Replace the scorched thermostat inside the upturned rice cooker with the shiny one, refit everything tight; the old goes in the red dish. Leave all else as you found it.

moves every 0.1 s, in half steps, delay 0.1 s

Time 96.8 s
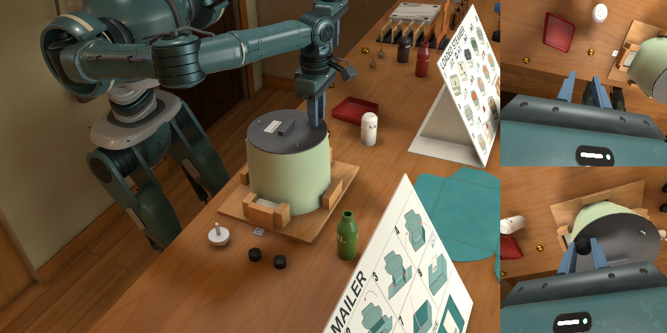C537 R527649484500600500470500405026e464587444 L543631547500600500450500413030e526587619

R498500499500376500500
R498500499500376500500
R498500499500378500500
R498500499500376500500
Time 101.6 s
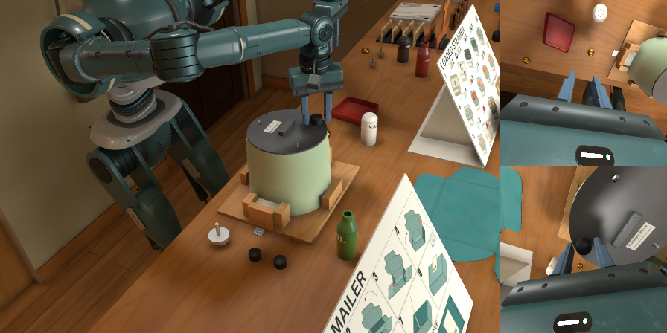C537 R527649484500600500401500489038e463584444 L543631547500600500450500413030e526587619

R500500500502486501500
R500500500500446500500
R500500500498404499500
R500500500498380499500
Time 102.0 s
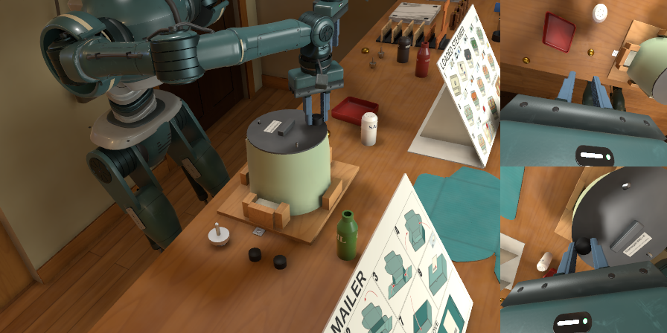C537 R527649485500600500411500454026e464585444 L543631547500600500450500413030e526587619

R500500500500376500500
R500500500500376500500
R500500500500378500500
R500500500501378498500
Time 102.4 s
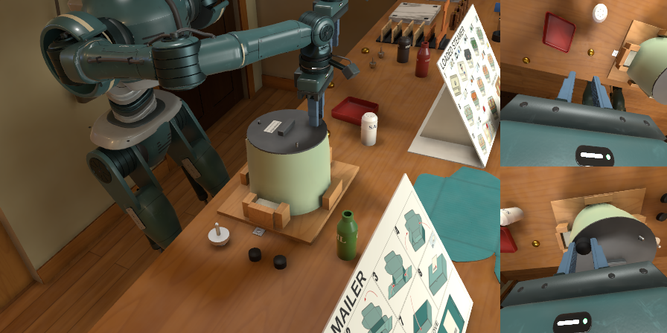C537 R527649485500600500481500402026e464588443 L543631547500600500450500413030e526587619

R500500500501378498500
R500500500500378500500
R500500500500376500500e500502500
R500500500500376500500
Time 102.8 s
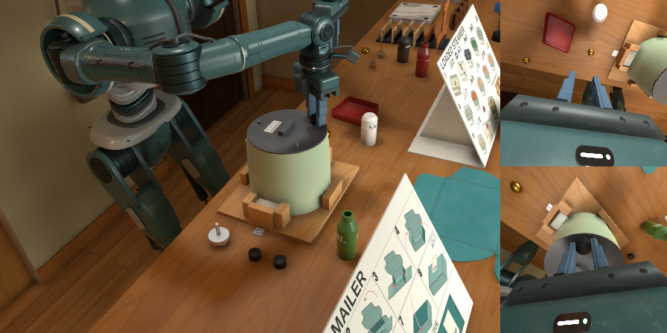C537 R527649485500600500564500423026e464589443 L543631547500600500450500413030e526587619

R500500500500376500500
R500500500501378498500
R500500500501376498500
R500500500500378500500
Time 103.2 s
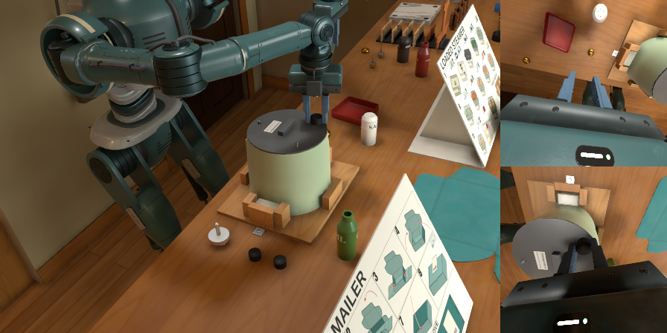C537 R527649485500600500600500502026e464591443 L543631547500600500450500413030e526587619

R500500500500378500500
R500500500501378498500
R500500500501378498500
R500500500501378498500
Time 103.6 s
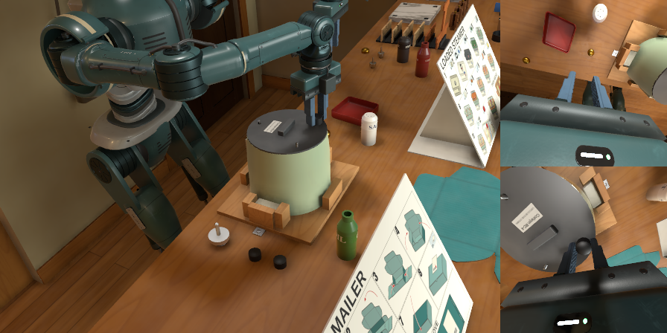C537 R527649485500600500562500579026e464592443 L543631547500600500450500413030e526587619

R500500500501376498500
R500500500501376498500
R500500500500386500500
R500500500500428500500
